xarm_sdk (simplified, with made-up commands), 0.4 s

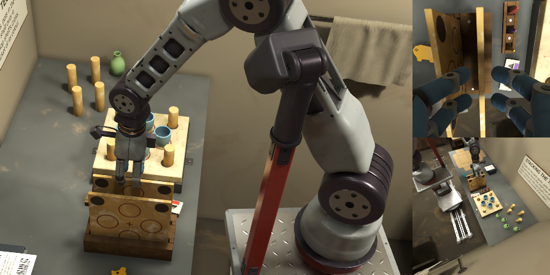R 441 424 975, 0 1 -100, 99 -17 0, 23, tips 19 -19 147, 18 20 146, -18 19 147, -18 -20 147. Base. Camera -505 446 2054, 70 -14 -70, -10 -99 9
arm.set_servo_cartesian([441.3, 423.5, 975.1, 180.0, -0.4, 80.5])
arm.set_gripper_position(154)
arm.move_thumb(18.7, -19.1, 146.6)
arm.move_index(18.4, 19.7, 146.3)
arm.move_middle(-18.4, 19.3, 146.6)
arm.move_ring(-18.4, -19.7, 146.5)
base.move(0.0, 0.0, 0.0)

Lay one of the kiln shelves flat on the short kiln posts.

arm.set_servo_cartesian([439.8, 416.5, 946.0, 179.9, -0.4, 80.5])
arm.set_gripper_position(60)
arm.move_thumb(18.8, -11.0, 146.6)
arm.move_index(18.4, 13.1, 146.3)
arm.move_middle(-18.4, 11.1, 146.6)
arm.move_ring(-18.4, -11.4, 146.5)
base.move(0.2, -0.1, 0.0)
